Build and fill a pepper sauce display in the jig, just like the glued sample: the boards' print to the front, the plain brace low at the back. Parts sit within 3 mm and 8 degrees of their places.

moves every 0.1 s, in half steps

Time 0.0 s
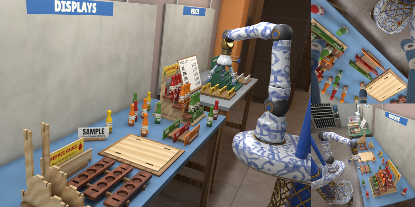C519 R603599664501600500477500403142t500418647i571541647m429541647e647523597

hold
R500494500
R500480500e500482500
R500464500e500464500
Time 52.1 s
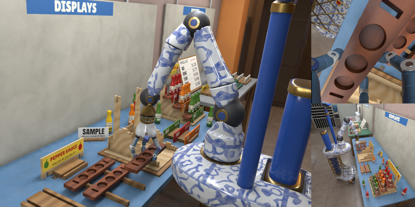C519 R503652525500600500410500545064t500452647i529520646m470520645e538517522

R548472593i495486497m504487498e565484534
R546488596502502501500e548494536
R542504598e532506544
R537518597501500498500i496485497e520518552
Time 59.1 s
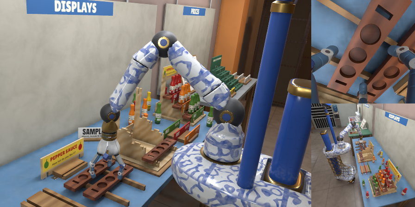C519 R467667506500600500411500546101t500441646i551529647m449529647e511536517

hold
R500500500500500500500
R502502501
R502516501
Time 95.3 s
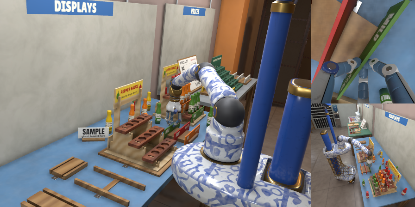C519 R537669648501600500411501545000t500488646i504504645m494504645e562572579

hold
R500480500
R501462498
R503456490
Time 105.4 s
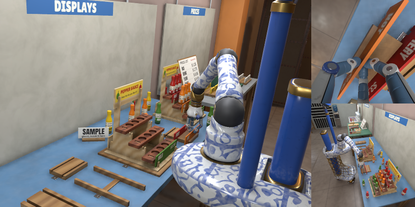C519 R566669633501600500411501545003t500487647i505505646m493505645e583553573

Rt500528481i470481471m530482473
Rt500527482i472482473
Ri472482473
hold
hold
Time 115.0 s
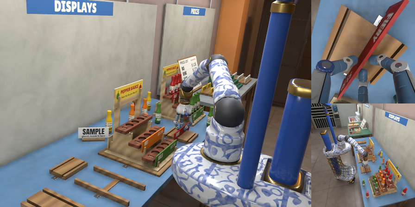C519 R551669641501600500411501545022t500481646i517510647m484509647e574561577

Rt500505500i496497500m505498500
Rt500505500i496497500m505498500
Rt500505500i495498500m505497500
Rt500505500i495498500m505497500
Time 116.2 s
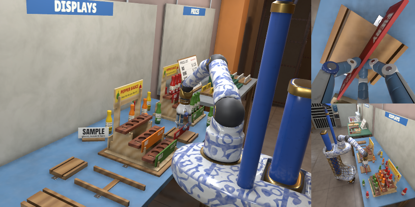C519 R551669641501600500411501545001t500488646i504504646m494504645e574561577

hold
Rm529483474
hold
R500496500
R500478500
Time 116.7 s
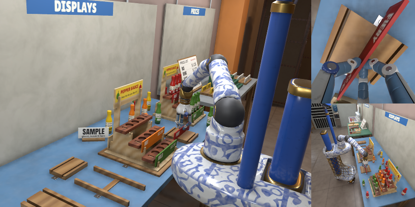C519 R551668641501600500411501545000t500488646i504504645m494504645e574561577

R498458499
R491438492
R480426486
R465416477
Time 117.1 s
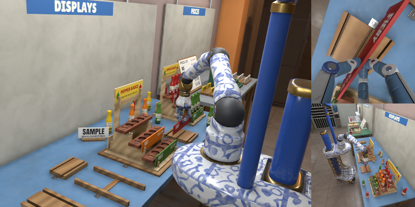C519 R548655639500600500411500546000t500488646i504504645m494504645e573553573

R451414468
R442416461498500499500
R438422453
R434432444
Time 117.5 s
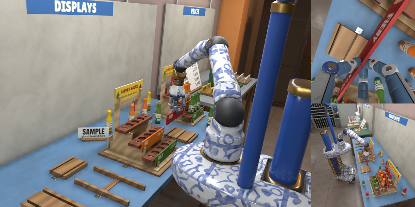C519 R537638631501600500411501546000t500488646i504504645m494504645e569541566

R432442437498500499500
R430454431
R429464425e478464464
R430476421e478468467
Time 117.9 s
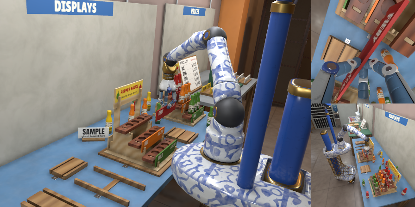C519 R522629616502600500411502546000t500488646i504504645m494504645e563531557

R430482418497498500500
R430488415
R433492415498500499500
R434496416
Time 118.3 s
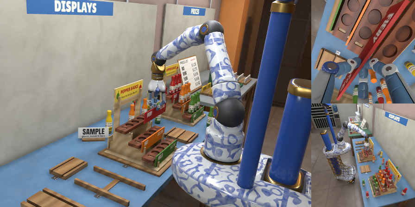C519 R508627598502600500411502545000t500488646i504504645m494504645e558525549

R436498417
R441502427
R453506441497500500500
R468510464
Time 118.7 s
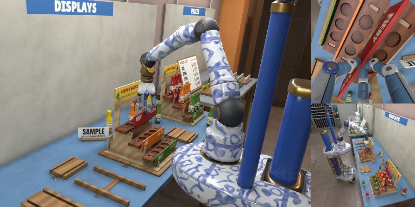C519 R497628584503600499411503545000t500488646i504504645m494504645e552522544

R481512482
R491510495
hold
hold
hold
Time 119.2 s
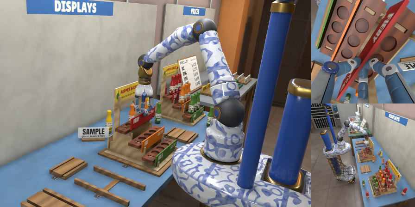C519 R495630583502600499411503545000t500488646i504504645m494504645e550523544

R492504504
R485510509501500498500
R487518507
R495520503
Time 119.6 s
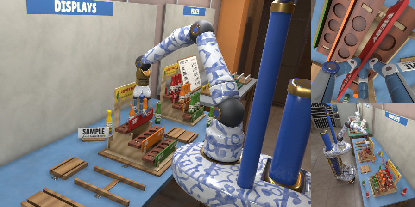C519 R493632584503600499411503545000t500488646i504504645m494504645e548525546

R500520500
R500518500502500501500
R500520500
R500524500e500512513
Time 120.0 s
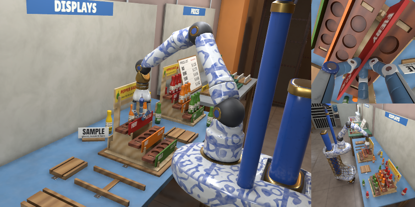C519 R493637584503600500411503545000t500488646i504504645m494504645e546527547

R500528500
R500528500
R500518500
hold
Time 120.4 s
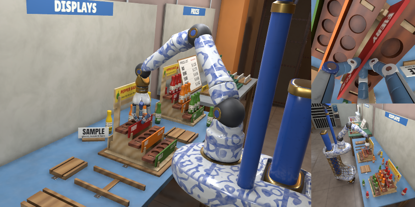C519 R493641584502600500411502545000t500488646i504503645m494504645e546529549

hold
Rt500514493i484490489m516491489
Rt500501500i499500500m501500500
Rt500499500i501500500m499500500
Rt500499499i501501500m499501500
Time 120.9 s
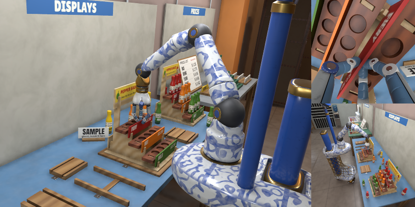C519 R493640584502600500411502545003t500485647i505504645m493504645e546529549

Rt500499499i502501500m498501500
Rt500499499i503502500m498502500
Rt500494499i510506501m492505501
Rt500493499i511506502m489507502
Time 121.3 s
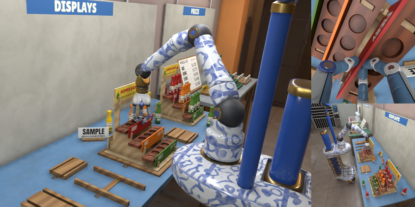C519 R493641584502600500411502545007t500482646i506504643m492504643e546529549

Rt500494500i513507503m487508503
Rt500500501i513507504m487508504
Rt500503501i512506505m489507505
Ri512506505m490506505
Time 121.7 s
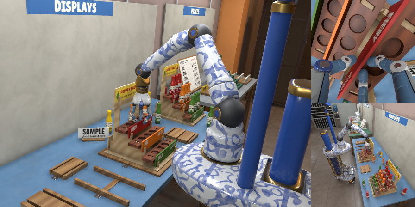C519 R493641584502600500411502545022t500479647i514509644m484509644e546529549

Rm491505505
Ri511506504m491505504
Rm491505504
R500498500i510505504
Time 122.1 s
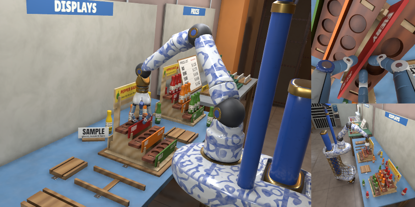C519 R493640584502600500411502545024t500480647i518510646m483511646e546529549

R500480500
R500468497i507503503m493503503
R499466494i498499500m503498500
R504470483i493496498m507496498
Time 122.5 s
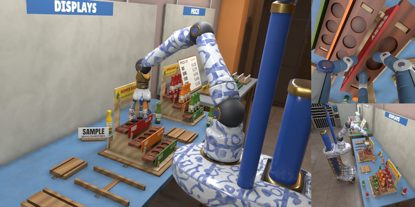C519 R493635583502600500411502545034t500480647i524514649m476514649e547526547

R508468465i492496497m507496497
R512462440500500503500t500499500
R513456420
R514454413500500503500i500501500
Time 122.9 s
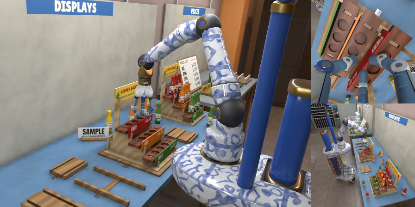C519 R495626570501600501411500545026t500479647i518510646m482510647e552519537

R512456412500500503500t500499500i501500500
R510464424502500504500
R508474442
R506486464499500502500
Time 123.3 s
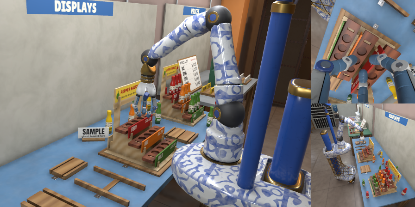C519 R497620556498600503411497545027t500479647i519510646m482510647e557511523

R503494484
hold
hold
hold
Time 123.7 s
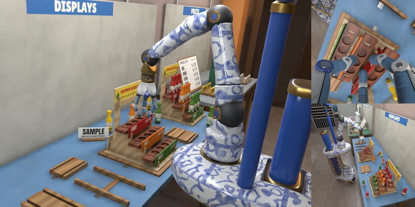C519 R497619555498600502411497545027t500479647i519510646m482510647e558510522

B501499500
B502493500
B504485500
R500500503 B506477500
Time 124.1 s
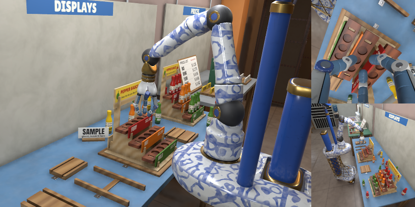C519 R498619559498600502411497545027t500479647i519510646m482510647e558510525

B508470499
B510463499
B512455500
B514449500
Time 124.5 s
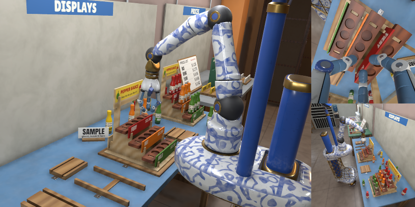C519 R502619576498600502411497545027t500479647i519510646m482510647e561510540

B515443499
B517438499
B518435499
B519432499
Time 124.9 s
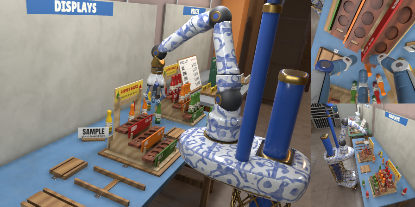C519 R508619603498600502411497546027t500479647i519510646m482510647e567510565

B519430499
B519428500
B519428499
B519428499
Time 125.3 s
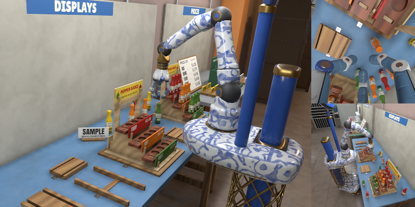C519 R514619633498600502411497546027t500479647i519510646m482510647e574510595

B519429499
B518432500
B517436499
B516440499
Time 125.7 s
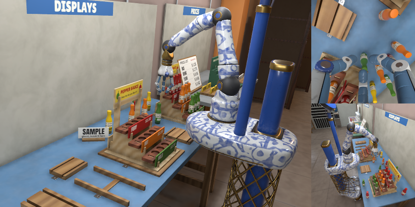C519 R521619661498600502411497546027t500479647i519510646m482510647e580510624

B515446499
B514451500
B512457500
B510464500
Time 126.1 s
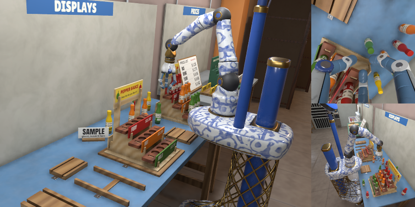C519 R525619681498600502411497546027t500479647i519510646m482510647e585510645

B507472499
B505479499
B503488500
hold
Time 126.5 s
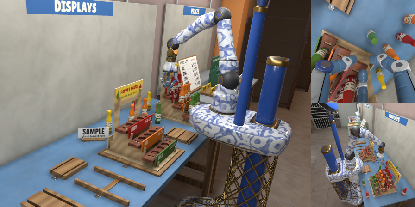C519 R527619689498600502411497546027t500479647i519510646m482510647e587510654

hold
hold
hold
hold
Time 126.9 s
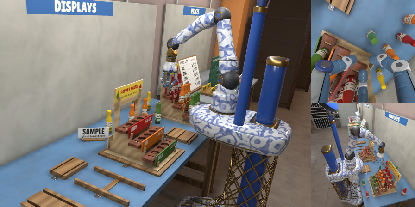C519 R527619688498600502411497546027t500479647i519510646m482510647e587510654

hold
R487490500
R470480502t500498500i502501500m498501500
R442474502500500503500
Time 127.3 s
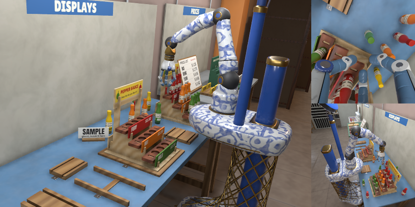C519 R523617688498600502411497546028t500478647i520511646m481511647e586511655

R418474503502500504500t500498500i502502500m497502500
R401482505503498505500t500497500i503502500m496502500
R393494501503498505500i502502500m497501500
R394516497502500507500t500495500i504503500m495503500
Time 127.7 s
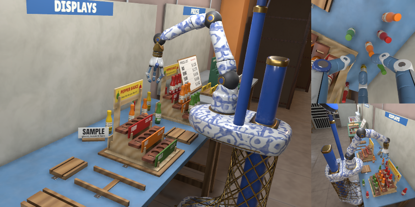C519 R502614689495600503411494546035t500474647i522513647m478513647e577516661

R400538494504500508500t500498500i502501500m498501500
R412560491504500508500t500496500i503502500m497502500
R425576488504498508500
R441588491504498508500
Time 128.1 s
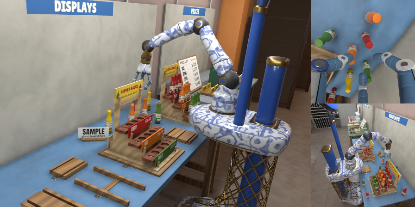C519 R485627687491599505411490545043t500470647i525515647m475515647e562526666

R455588495
R474574500503500505500
R487554500
R497528500
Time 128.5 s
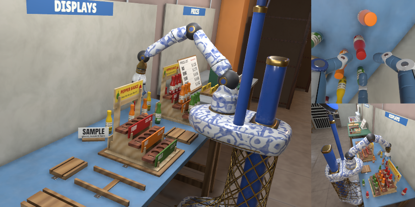C519 R479641686489599506411487545044t500470647i526515647m474515647e554533669

hold
R502500501
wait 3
R502500501
hold
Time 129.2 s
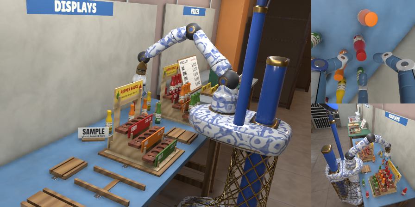C519 R480641687488599507412486545044t500470647i526515647m474515647e553534669

hold
hold
R499518502
R499538502e489520514
R499546502
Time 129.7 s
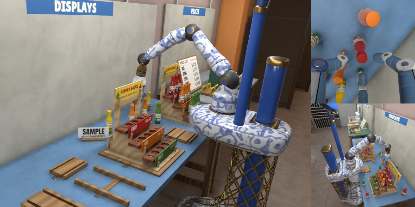C519 R480645687488599507411486544044t500470647i526515647m474515647e552536670

R499540502
R500524500
hold
hold
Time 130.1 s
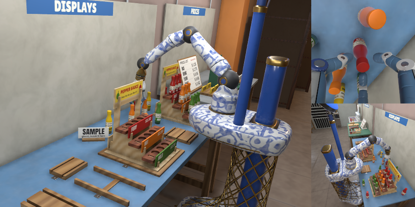C519 R479651687488599507411486544044t500470647i526515647m474515647e550539671

Rt500503500i498498500m502499500
Rt500509500i493496500m507496500
Rt500513500i490494500m510494500
Rt500513500i490494500m511494500
